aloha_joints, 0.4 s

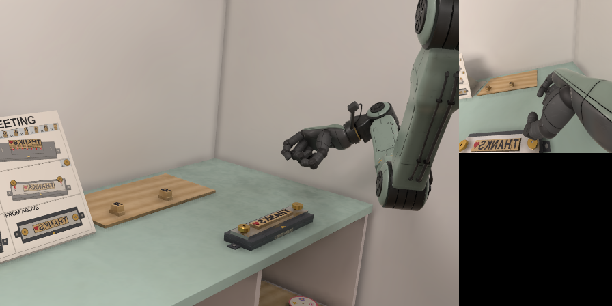R joints 54 21 89 58 -97 -9, 546 -268 140, 17 72 -67, 97 -23 0, 27, tips 22 24 129, 22 89 130, 8 52 89, -13 49 79. Torso joints 647. Base. Camera -331 1103 585, 60 -75 -26, -76 -64 8
[0.943, 0.373, 1.550, 1.016, -1.689, -0.154, 0.23, 0.022, 0.024, 0.129, 0.022, 0.089, 0.130, 0.008, 0.052, 0.089, -0.013, 0.049, 0.079, 0.647, 0.000, 0.000, 0.000]

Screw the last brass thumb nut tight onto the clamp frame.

done
